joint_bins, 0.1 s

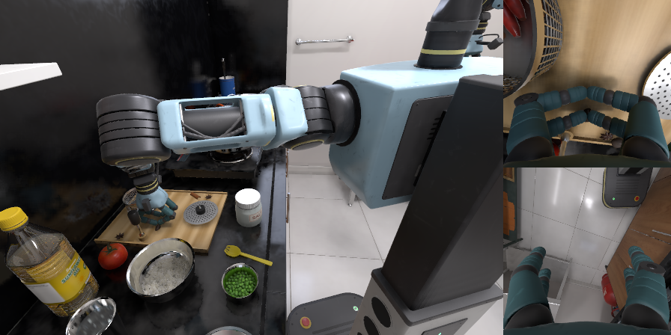R joints 24 126 -10 116 -53 91 105, 332 -401 337, 0 0 -100, 0 100 0, 112, tips 19 -66 131, 19 66 131, -19 66 131, -19 -66 131. L joints 49 103 -86 91 -80 54 -114, 282 598 10, 0 0 -100, -16 -99 0, 0, tips 19 6 109, 19 -7 108, -19 -8 108, -19 8 108. Torso joints 733. Base. Camera -300 404 535, 83 -16 -54, -22 -97 -5

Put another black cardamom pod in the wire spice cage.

128 128 128 128 128 128 128 255 128 128 128 128 128 128 128 128 128 128 128 128 128 128 129 128 128 129 128 0 128 128 128 128 128 128 128 128 128 128 128 128 128 128 128 128
